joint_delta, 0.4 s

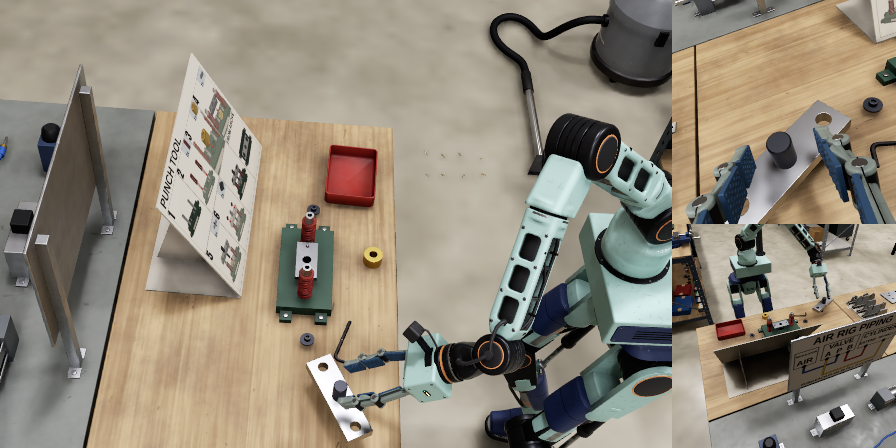R joints -19 41 33 104 -98 56 -56, 592 310 1015, 77 -13 -63, -15 -99 1, 60. Torso joints 397. Base. Camera 739 1086 2410, -6 -63 -77, -100 0 8

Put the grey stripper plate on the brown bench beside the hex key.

R576446523488656496444502
